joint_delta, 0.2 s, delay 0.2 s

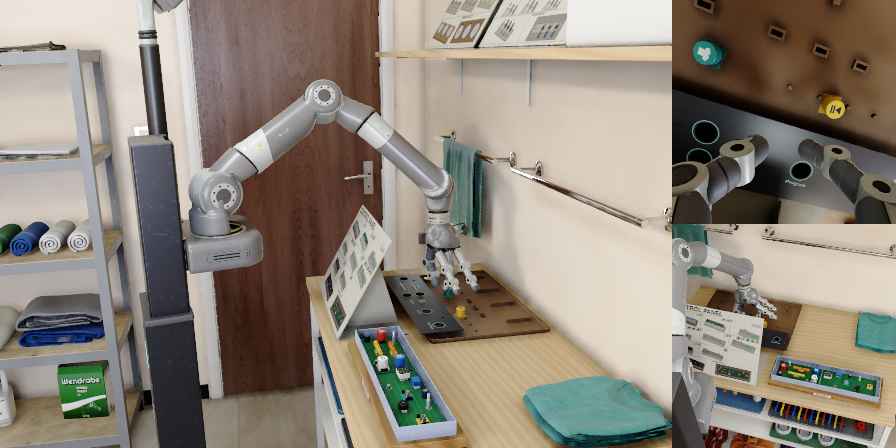R joints -10 51 -32 90 15 54 38, 654 -143 91, 0 -6 -100, 10 -99 6, 26, tips 0 -26 176, 30 123 159, 0 24 178, -30 124 157. Torso joints 822. Base. Camera -190 -1717 738, 31 92 -26, 94 -33 -4

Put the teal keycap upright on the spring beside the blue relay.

R451557502403492547577500t500500500i500502498m500500500r500499500 B500500500
